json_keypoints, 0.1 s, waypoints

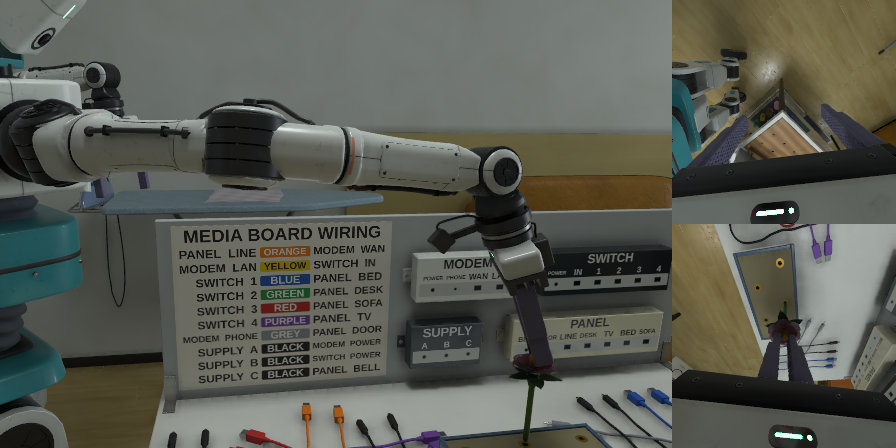R 428 -777 205, 23 -26 -94, 82 58 4, 13. L 381 205 314, 5 -14 -99, 95 30 0, 128. Base. Camera -272 -1004 538, 74 63 -23, 65 -76 2
{"right": {"points": [401.1, -745.8, 318.0, 414.9, -785.9, 204.6, 441.4, -767.1, 205.8]}, "left": {"points": [374.9, 222.6, 432.5, 451.1, 227.7, 314.0, 310.0, 183.0, 313.7]}, "base": [0.0, 0.0, 0.000]}

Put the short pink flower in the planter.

{"right": {"points": [400.9, -744.3, 303.2, 419.5, -782.1, 190.4, 435.9, -770.7, 191.0]}, "left": {"points": [375.2, 222.0, 432.6, 451.4, 226.9, 314.1, 309.8, 183.8, 313.7]}}
